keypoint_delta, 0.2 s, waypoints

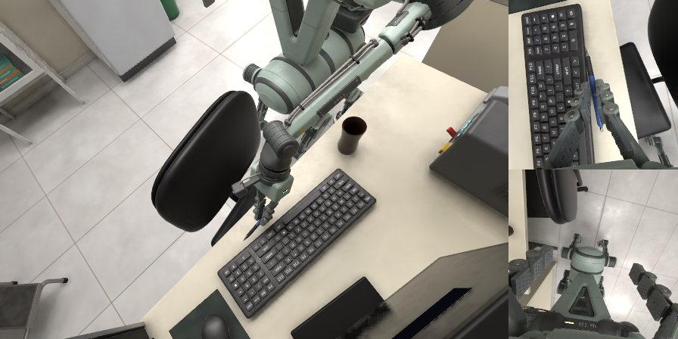R -187 334 589, 0 100 0, -71 0 71, 116. L -70 642 167, -24 90 -35, -71 8 70, 9. Camera 707, -13 90 42, 99 14 0

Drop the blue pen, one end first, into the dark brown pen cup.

R500500500 L502475504529509502514507511
